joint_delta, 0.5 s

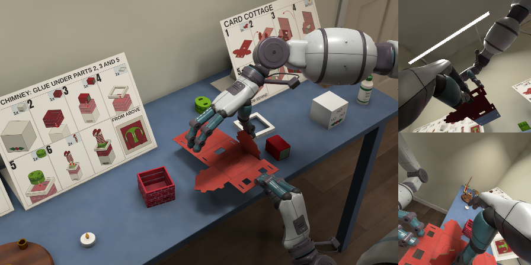R joints 104 40 -79 95 117 -54 -42, 711 10 185, -9 26 -96, 7 96 25, 119, tips 21 -33 140, 30 148 142, 6 148 142. L joints 58 30 -85 111 -96 -86 104, 596 -33 111, 100 -6 1, 1 -7 -100, 0, tips 22 -48 153, 30 -64 155, 5 -64 153. Torso joints 433. Base. Camera -2 645 1021, 60 -47 -64, -61 -79 0

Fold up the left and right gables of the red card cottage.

R556464451488442446566500t502501500i500499500m500499500 L516532486520501556439500t505466484i498525488m502511495 B500500500
